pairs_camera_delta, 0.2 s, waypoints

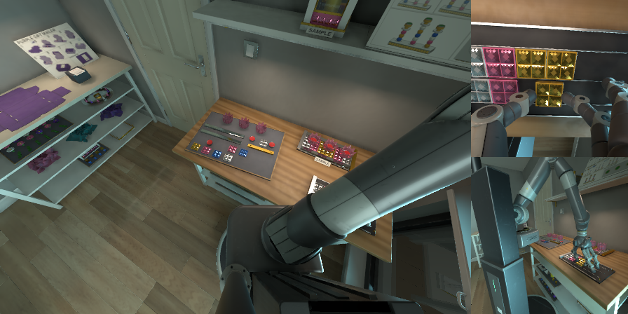R 538 246 773, 3 54 84, 88 39 -28, 42, tips 0 -35 176, 30 95 176, 0 31 178, -30 107 171. Camera 824, 0 -53 -85

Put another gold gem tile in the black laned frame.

position x=+1 y=+2 z=+4 rotation rx=+0.1 ry=+0.1 rz=-0.1 grip=-15 thumb thumb_x=+0 thumb_y=+13 thumb_z=-3 index index_x=+0 index_y=+0 index_z=+0 middle middle_x=+0 middle_y=-17 middle_z=-5 ring ring_x=+0 ring_y=+2 ring_z=-1
